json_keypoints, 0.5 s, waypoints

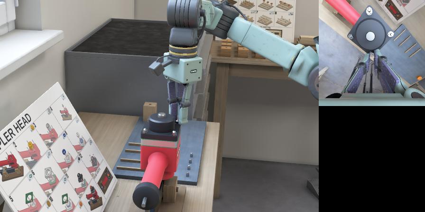R 658 127 200, 0 0 -100, 45 -89 0, 10. Base. Camera 842 1219 628, -11 -93 -34, -99 11 3
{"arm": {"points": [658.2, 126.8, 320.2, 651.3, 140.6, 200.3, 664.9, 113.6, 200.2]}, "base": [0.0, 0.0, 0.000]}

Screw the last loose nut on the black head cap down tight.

{"arm": {"points": [656.9, 132.7, 321.1, 662.0, 154.3, 201.1, 652.0, 111.1, 201.1]}, "base": [0.1, 0.0, 0.000]}
